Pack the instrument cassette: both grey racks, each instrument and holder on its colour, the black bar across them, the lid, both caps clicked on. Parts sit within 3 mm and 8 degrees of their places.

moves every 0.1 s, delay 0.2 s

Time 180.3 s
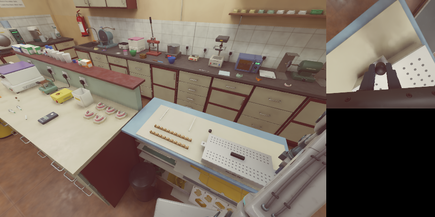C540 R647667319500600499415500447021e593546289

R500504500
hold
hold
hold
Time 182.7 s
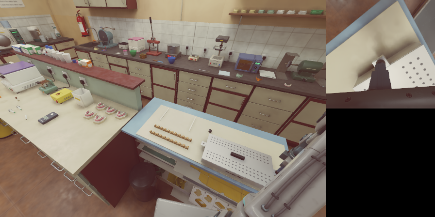C540 R648665320501600500415500448000e592545289

R500516500
R500517500
hold
R500514500
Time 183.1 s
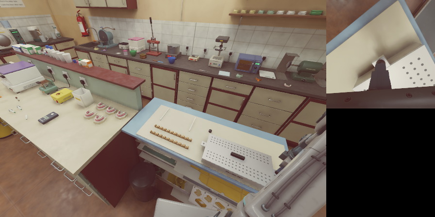C540 R648666320501600500415501448000e594546290

R500508500
R500504500
R500500500
R500499500500500500530
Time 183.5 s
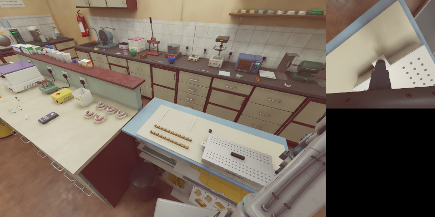C540 R648665320501600500415500448000e593545289

R500498500
hold
hold
R500504500
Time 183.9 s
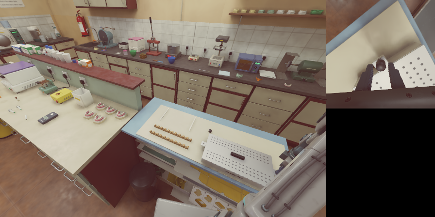C540 R648665320501600500415500448030e592545289

R500510500
R499513500
R500509500
hold
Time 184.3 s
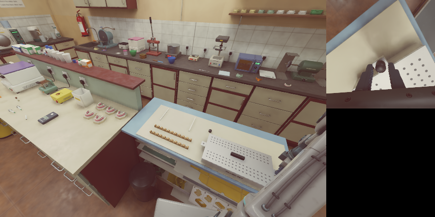C540 R647668320500600500415500448030e594547290

R500501500
R500501500500500500470
hold
hold
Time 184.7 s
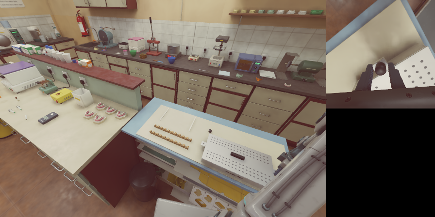C540 R647669320501600500415500448028e594547290

hold
R500499500
R500498500
hold
hold
R500500500
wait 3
R500500500500500500510
hold
hold
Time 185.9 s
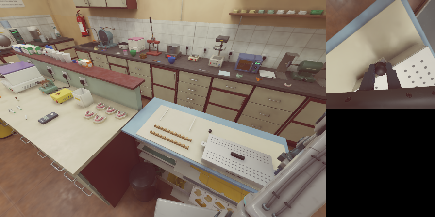C540 R647669320501600500415500448021e594547290

hold
R500497500
R500490500
R498484502500499500500
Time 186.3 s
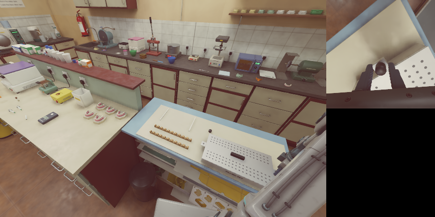C540 R647669320500600500415500448031e594547290

R493484509500498500500
R485488518500496500500
R477492529500493500500
R469494538500491500503
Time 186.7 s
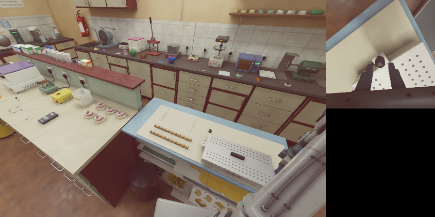C540 R645663323500600500416500445031e590544289

R462495547500489500500
R458496552500487500500
R457496554500487500500
R457497554500487500500
